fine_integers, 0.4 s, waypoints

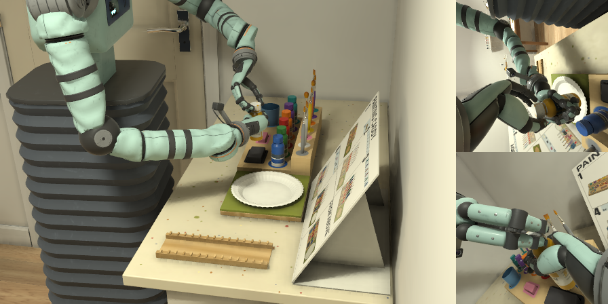R 397 46 158, -17 98 -11, 98 18 2, 0, tips 12 42 100, 18 40 102, 4 29 97. L 403 2 204, 57 -34 -75, 51 86 -1, 34, tips 13 -16 105, 20 -62 106, 5 -63 105. Base. Camera 544 -1446 780, -13 89 -44, 99 13 -3
39726,4609,15830,-11404,-13852,-10469,0,1165,4232,10029,1759,3968,10208,439,2933,9738,40324,167,20364,6328,23433,-2487,3391,1265,-1601,10458,2005,-6239,10556,538,-6265,10537,0,0,0

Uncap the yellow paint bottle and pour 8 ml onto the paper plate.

39739,4607,15832,-11410,-13857,-10465,0,2367,6449,8707,1562,1647,8568,563,2172,9062,40331,186,20347,6260,23394,-2323,1805,1290,-2112,10467,2021,-5220,10559,528,-5276,10552,-6,10,4
